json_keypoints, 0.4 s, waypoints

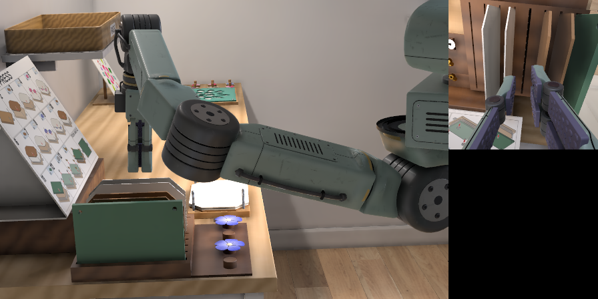R 759 -23 192, 9 -2 -100, -53 84 -7, 18. Base. Camera -13 1129 587, 44 -86 -27, -89 -45 -3
{"arm": {"points": [748.0, -20.1, 311.5, 769.5, -39.1, 193.4, 749.2, -7.0, 190.7]}, "base": [0.0, 0.0, 0.000]}

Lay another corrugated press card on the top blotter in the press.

{"arm": {"points": [763.4, 7.1, 294.8, 771.8, -10.1, 174.8, 754.4, 23.7, 174.8]}, "base": [0.2, 0.0, 0.000]}
